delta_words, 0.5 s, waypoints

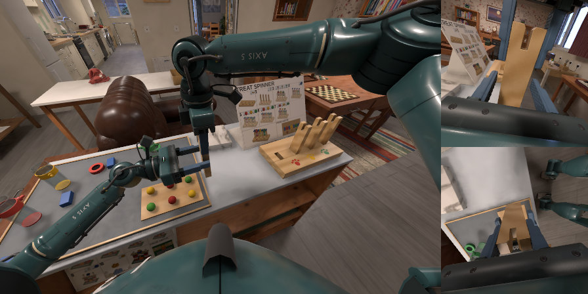R -50 268 308, 0 100 0, 30 0 -95, 44. L -53 315 307, 95 -2 32, 32 0 -95, 62. Base. Camera 1348, 0 67 74, 100 0 0

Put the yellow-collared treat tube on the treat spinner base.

R right 0 tipaway 0 close 10 L left 32 down 1 near 8 tipnear 1 tipleft 1 B500500500
